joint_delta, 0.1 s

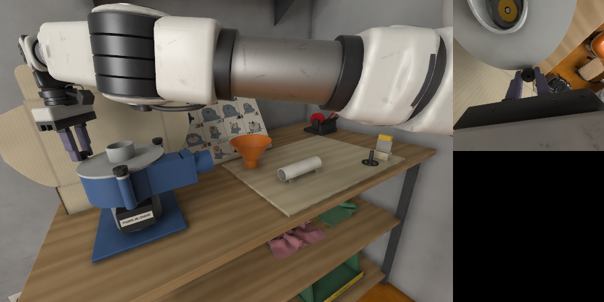R joints -61 99 91 42 -97 -97 145, 774 436 202, 0 0 -100, -79 61 0, 25. Torso joints 641. Base. Camera 186 326 362, 84 -40 -36, -46 -88 -9

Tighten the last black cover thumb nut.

R504500500493499495505510 B500500500
